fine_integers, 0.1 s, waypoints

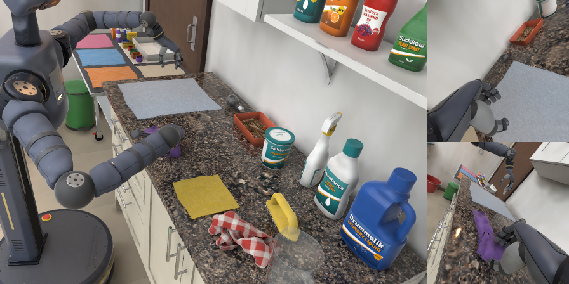R 502 -110 764, 6 33 -94, 17 93 33, 37, tips 15 21 125, 21 73 125, 4 73 125, -13 73 122, -28 75 109. L 517 397 867, 0 0 -100, -100 8 0, 45, tips 15 -17 124, 21 -76 125, 4 -77 125, -13 -77 122, -28 -78 109. Base. Camera 434 -1147 1509, 18 81 -56, 98 -13 12
50212,-10964,76449,2767,30532,5217,3686,1488,2081,12458,2075,7265,12516,377,7269,12524,-1270,7290,12183,-2774,7466,10917,51730,39659,86657,-21308,23076,52,4464,1535,-1689,12406,2083,-7638,12512,404,-7667,12508,-1261,-7665,12166,-2798,-7832,10917,0,0,0

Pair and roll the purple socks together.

50217,-11029,76362,2760,30530,5208,3643,1503,2124,12406,2125,7333,12506,374,7264,12527,-1222,7328,12140,-2806,7401,10908,51725,39668,86654,-21283,23122,8,4444,1525,-1713,12404,2068,-7623,12548,402,-7677,12513,-1237,-7596,12236,-2845,-7752,10947,9,-1,-2
